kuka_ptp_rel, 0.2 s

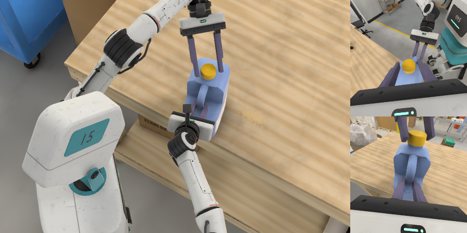R joints 109 10 -91 106 -114 46 54, 444 208 183, 42 71 -57, 86 -51 0, 24. L joints 145 3 141 65 56 112 -122, 479 260 302, -2 -70 -71, -100 3 0, 62. Torso joints 384. Camera 205 -504 1552, 10 45 -89, 97 -24 -1

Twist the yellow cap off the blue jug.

R: PTP_REL {A1 -0.06, A2 0.04, A3 -0.03, A4 -0.10, A5 0.07, A6 -0.08, A7 -0.14}
R: GRIP(14.2)
L: PTP_REL {A1 -0.74, A2 0.39, A3 0.33, A4 -1.48, A5 -0.13, A6 0.76, A7 0.08}
L: GRIP(35.4)
